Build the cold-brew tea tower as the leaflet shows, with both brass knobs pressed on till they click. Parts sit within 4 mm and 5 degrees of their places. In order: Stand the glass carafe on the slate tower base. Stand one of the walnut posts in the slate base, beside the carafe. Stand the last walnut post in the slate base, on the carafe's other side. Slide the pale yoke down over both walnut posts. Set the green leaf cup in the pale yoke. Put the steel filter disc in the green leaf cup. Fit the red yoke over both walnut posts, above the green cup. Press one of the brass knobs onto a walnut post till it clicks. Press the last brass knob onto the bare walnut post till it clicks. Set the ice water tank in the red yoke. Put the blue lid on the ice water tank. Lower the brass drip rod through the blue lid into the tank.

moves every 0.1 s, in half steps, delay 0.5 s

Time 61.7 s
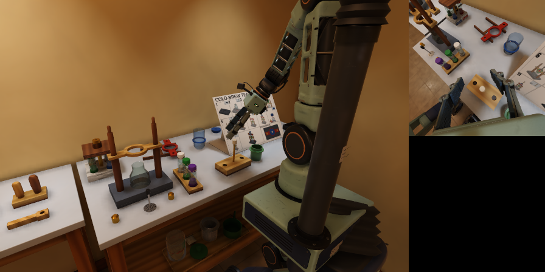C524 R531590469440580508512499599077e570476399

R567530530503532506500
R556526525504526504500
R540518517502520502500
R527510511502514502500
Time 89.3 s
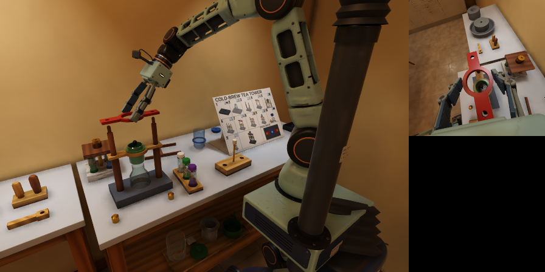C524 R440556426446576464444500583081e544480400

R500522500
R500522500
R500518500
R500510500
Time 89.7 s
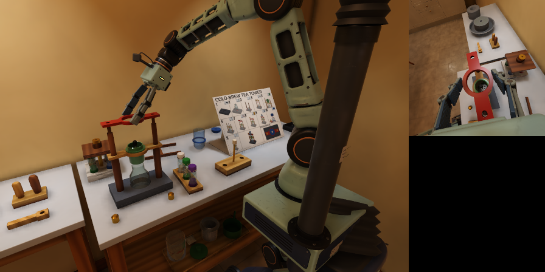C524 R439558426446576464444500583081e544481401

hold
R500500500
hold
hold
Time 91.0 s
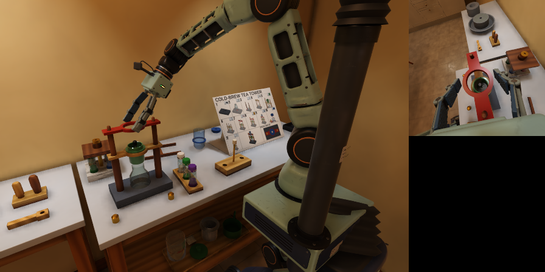C524 R439564426446576464444500583092e542481401

R561516543502510496500
R571540545502512496484
R572556539502510496500
R570568524503510494460
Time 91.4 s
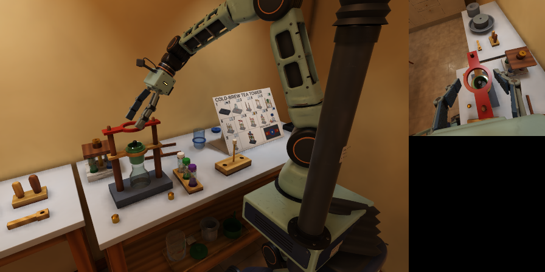C524 R443561429446576464445500583092e545480401

R566578508501508494463
R556580488503506494469
R548584471503506494500
R535584456503506494500
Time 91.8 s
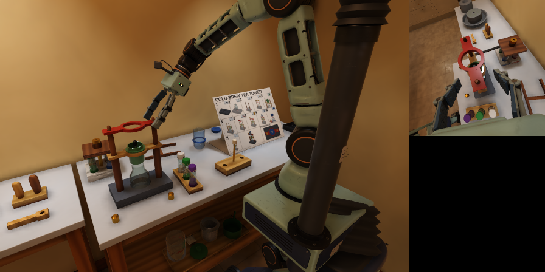C524 R457568438445578470451499587086e551479400

R524586446503506492500
R513582443503504492500
R507580440505504493500
R502572446505504491500
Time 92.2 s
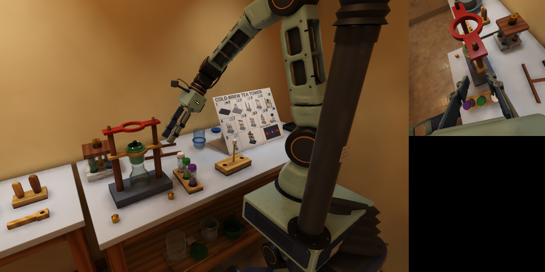C524 R470585436446580474456500590043e553478400

R501562456503504490500e464510500
R498546468503502494500
R499530478502502496500
R499516488
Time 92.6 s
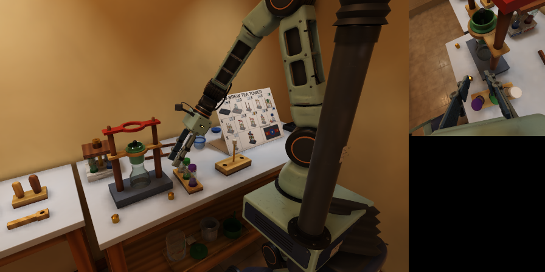C524 R473604424448583478460499592043e550479400

R498508496500500498500
hold
hold
hold
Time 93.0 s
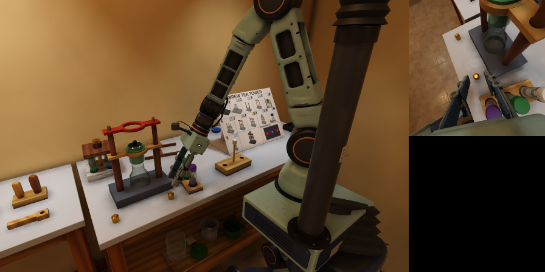C524 R472614417452586481462499592043e543481401

hold
hold
hold
R496508498
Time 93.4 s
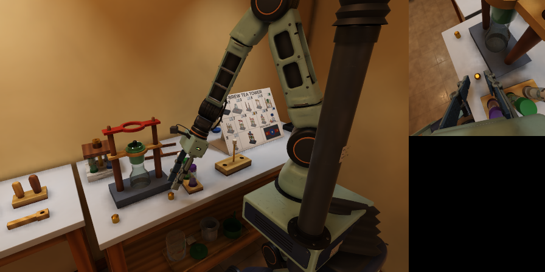C524 R472615416453586481462499592043e542481401

R495518495500502500500
R491530493
R489538493
R487538494
R490534497
R494522497
R496512498
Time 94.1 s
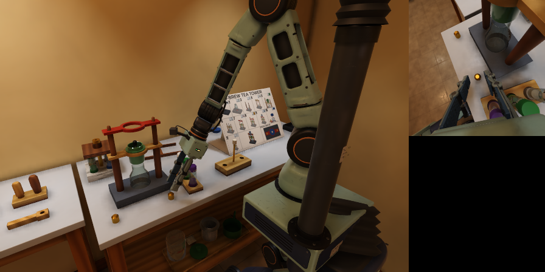C524 R471618415453586481463499593043e539483403

R498506498
hold
hold
R500500500498500500460
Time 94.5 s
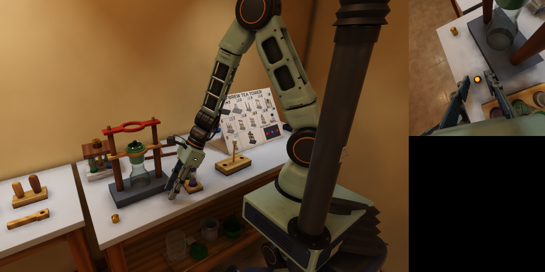C524 R468626414453586481463500593043e532487406

R500500500498500500460
R500500500500500500461
hold
hold
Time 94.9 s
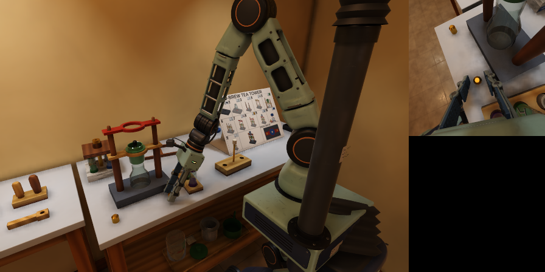C524 R468627414452586481463499593043e532487407

hold
hold
hold
R500488500
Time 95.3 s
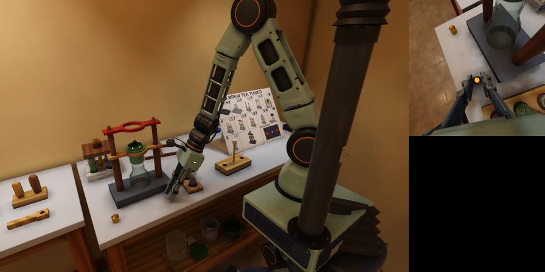C524 R468627414452586481463500593021e532487407

R500472502500502500500
R498446504
R495424505500504500500
R495404507500506500500
R493394507500508502500
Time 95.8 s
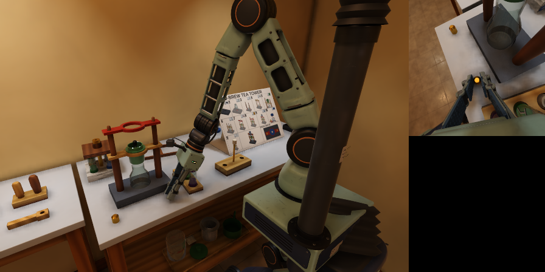C524 R468627414453586481463500593021e532487406

R491390511500508500500
R490392513500508500500
R488390515498508500500
R486392515498508500500
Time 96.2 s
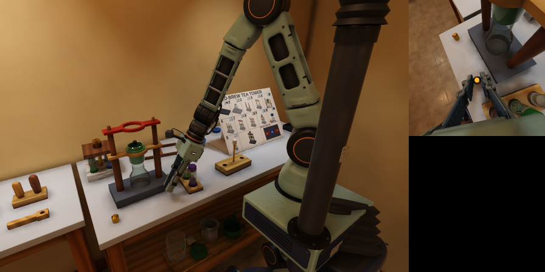C524 R468613415452586482465500594021e545480398

R484392520500508500500
R481396524500508500500
R476398533498508500500
R471410541498508500500
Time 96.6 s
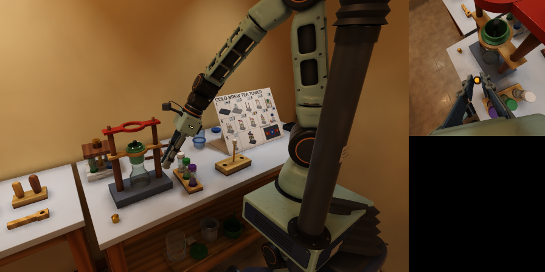C524 R466590417451586485470499596021e561476390

R466430552500508500500
R467454555500508500500
R472478547
R480494534502504502500
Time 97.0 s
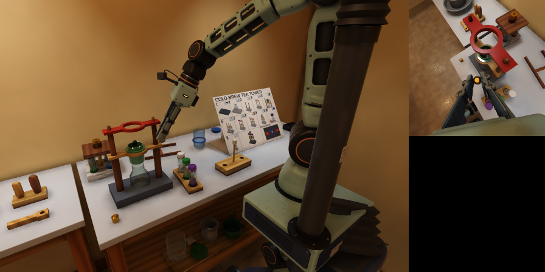C524 R463566422451586488476500597021e568475388

R488500521502502502500
R495500509
hold
R500500500
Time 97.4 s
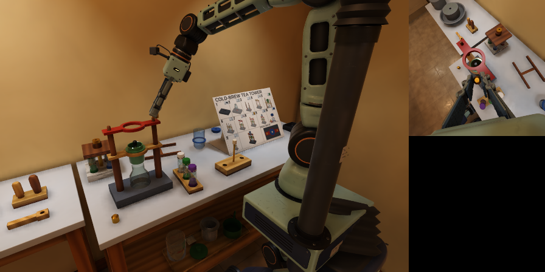C524 R457553433451587490482501598021e561476391

hold
hold
hold
R500504500
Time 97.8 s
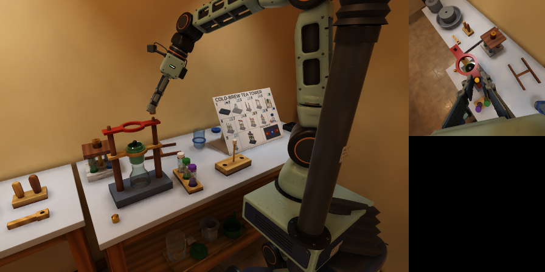C524 R455553437450586491483500599021e559476392

R500508500
R500512500
R500514500
R500514500
R500514500
R500518500
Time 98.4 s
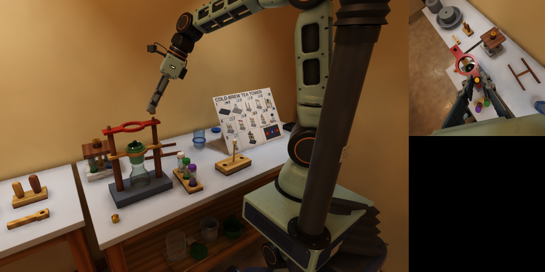C524 R455553437450586491483500599021e559476392

R500522500
R500522500
R500522500
R502524498
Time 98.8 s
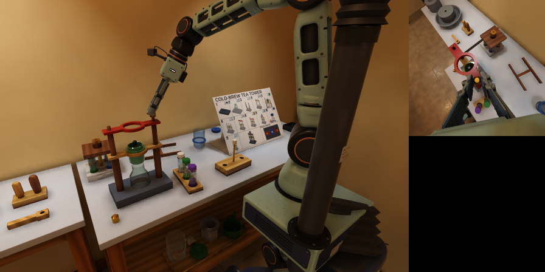C524 R455556437450586491483500598021e558476393

R500528498
R500528498
hold
hold
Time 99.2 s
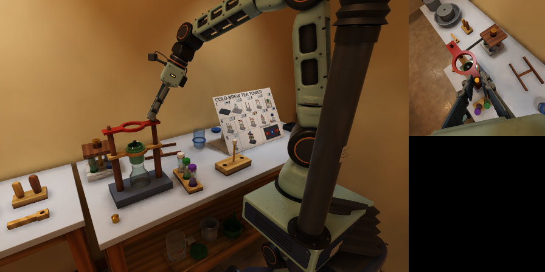C524 R455559437450586491483500599021e558476393

hold
R500512500
R500502500498500496512
R500500500
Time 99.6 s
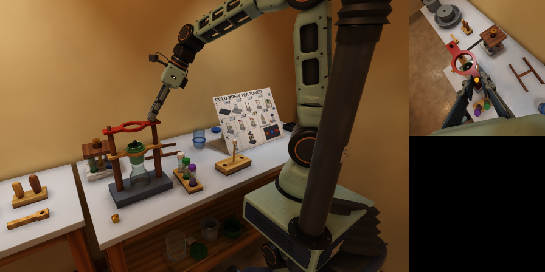C524 R455560437449585492483499599021e558476393

hold
hold
hold
R498492500
R498484500
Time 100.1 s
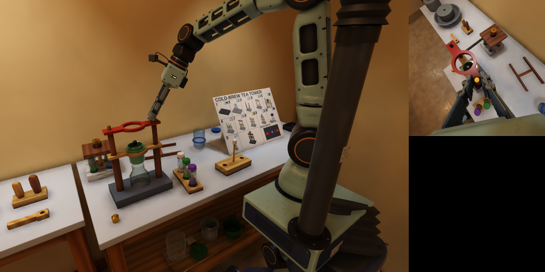C524 R455560437450586491483500599023e558477393

R498474500
R498470500
R496476498
R492488497
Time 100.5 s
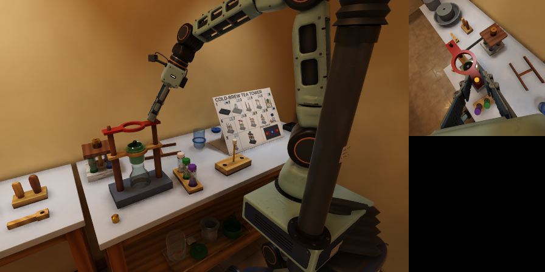C524 R455560437450586491483500599033e558476393

R494496497
hold
hold
R500500500500500500468
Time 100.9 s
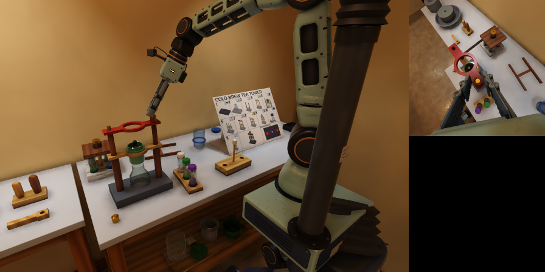C524 R454554436450586491483500599033e559476392

hold
hold
hold
hold
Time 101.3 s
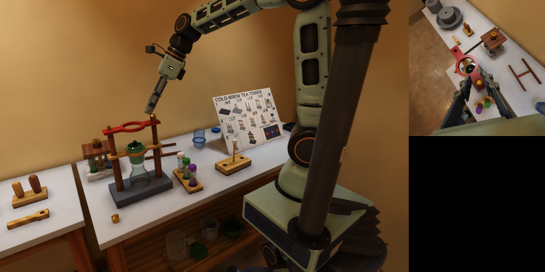C524 R454553436450586491483500599033e558476392

hold
R500504500
R500510500
R500518500
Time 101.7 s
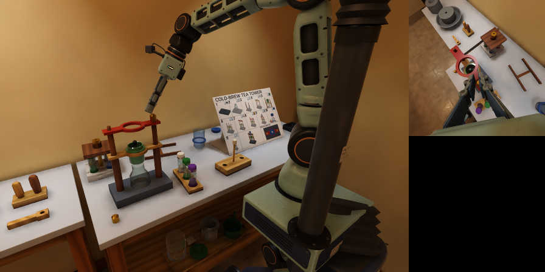C524 R453553436450586491483500599000e558476392

R500520500
R502522500
R502528500
R502532500
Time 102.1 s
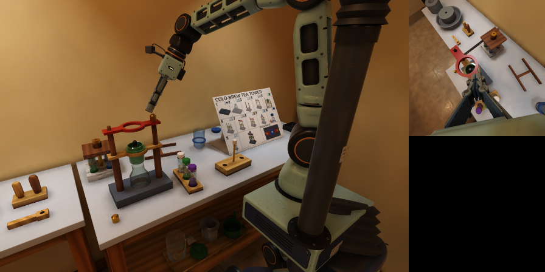C524 R453554436450586491483500599000e558476393

R500530498
hold
hold
hold
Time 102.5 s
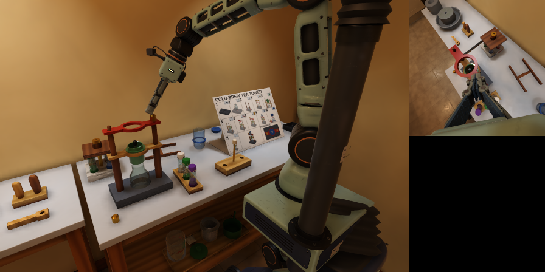C524 R453555436449585492483499599000e558476393

R500514498
R500500500
R498488500
R498476498
R498466486500498502500
R494466469500496504500
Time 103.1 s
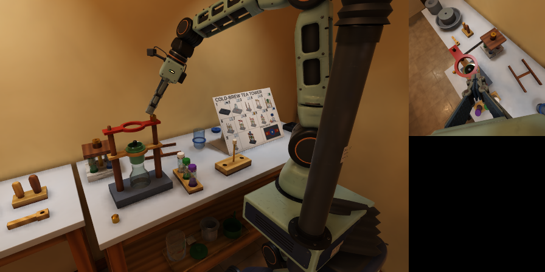C524 R454555436449585492483499599000e558476392

R486480444499494510500
R481504419496490516510
R481530407496486520508
R482546411495484522526
